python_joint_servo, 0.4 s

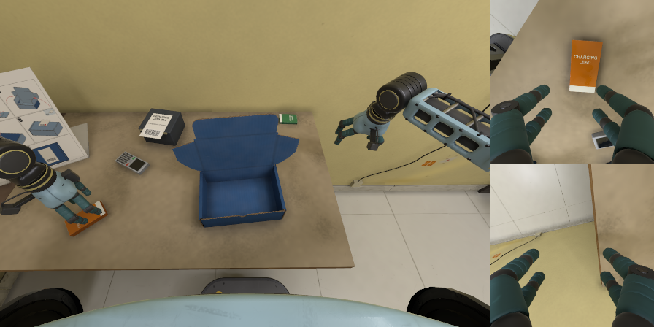R joints 64 60 -70 92 68 -77 -46, 550 -348 107, 24 -5 -97, 22 97 0, 85, tips 19 -52 132, 19 49 132, -19 49 132, -19 -49 132. L joints 67 99 -87 118 85 -71 -116, 337 431 84, -1 -2 -100, 73 69 -2, 62, tips 19 40 131, 19 -38 131, -19 -38 131, -19 37 131. Torso joints 673. Base. Head 0 56. Camera 123 0 601, 56 0 -83, 0 -100 0
right.servo_j([1.119, 1.055, -1.224, 1.601, 1.181, -1.336, -0.807])
right.gripper.move(0.085)
right.move_thumb(0.019, -0.052, 0.132)
right.move_index(0.019, 0.049, 0.132)
right.move_middle(-0.019, 0.049, 0.132)
right.move_ring(-0.019, -0.049, 0.132)
left.servo_j([1.176, 1.720, -1.526, 2.063, 1.481, -1.236, -2.030])
left.gripper.move(0.062)
left.move_thumb(0.019, 0.040, 0.131)
left.move_index(0.019, -0.038, 0.131)
left.move_middle(-0.019, -0.038, 0.131)
left.move_ring(-0.019, 0.037, 0.131)
torso.move(0.673)
base.move(0.000, 0.000, 0.000)
head.move(-0.002, 0.976)

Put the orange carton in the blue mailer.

right.servo_j([1.147, 0.971, -1.221, 1.365, 1.169, -1.284, -0.932])
right.gripper.move(0.092)
right.move_thumb(0.019, -0.055, 0.131)
right.move_index(0.019, 0.054, 0.131)
right.move_middle(-0.019, 0.054, 0.131)
right.move_ring(-0.019, -0.054, 0.131)
left.servo_j([1.137, 1.736, -1.568, 1.950, 1.487, -1.152, -2.218])
left.gripper.move(0.072)
left.move_thumb(0.019, 0.044, 0.131)
left.move_index(0.019, -0.044, 0.131)
left.move_middle(-0.019, -0.044, 0.131)
left.move_ring(-0.019, 0.044, 0.130)
